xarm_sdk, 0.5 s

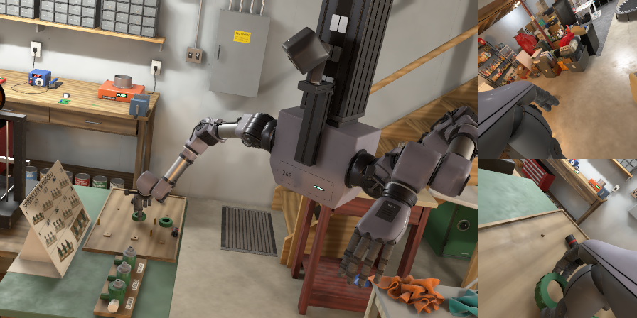R 65 -747 51, -1 6 -100, -56 -83 -4, 50, tips 15 15 124, 23 80 126, 5 80 125, -12 41 59, -27 38 53. L 592 424 634, 0 0 -100, -100 0 0, 96, tips 15 12 123, 26 -105 124, 5 -106 125, -16 -106 122, -40 -102 103. Base. Camera 1479 728 1148, -76 -54 -36, -62 77 16
right.set_servo_cartesian([65.5, -747.3, 51.2, -177.5, 2.6, -34.2])
right.set_gripper_position(446)
right.move_thumb(14.8, 14.5, 124.4)
right.move_index(23.4, 79.6, 125.6)
right.move_middle(5.0, 80.1, 125.4)
right.move_ring(-11.5, 40.7, 58.6)
right.move_little(-27.3, 38.5, 53.1)
left.set_servo_cartesian([592.2, 424.2, 633.6, -179.9, -0.1, -90.0])
left.set_gripper_position(850)
left.move_thumb(15.0, 12.0, 123.1)
left.move_index(25.9, -105.4, 124.4)
left.move_middle(5.0, -106.2, 125.3)
left.move_ring(-16.1, -106.4, 121.7)
left.move_little(-39.7, -102.0, 103.2)
base.move(0.0, 0.0, 0.0)

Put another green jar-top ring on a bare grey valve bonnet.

right.set_servo_cartesian([173.9, -681.0, 61.9, -160.7, 8.1, 2.9])
right.set_gripper_position(317)
right.move_thumb(16.9, 36.6, 120.4)
right.move_index(22.5, 68.2, 124.3)
right.move_middle(5.0, 68.6, 123.3)
right.move_ring(-11.6, 42.6, 55.9)
right.move_little(-27.3, 39.5, 51.1)
left.set_servo_cartesian([592.4, 424.8, 634.2, -179.9, 0.0, -90.0])
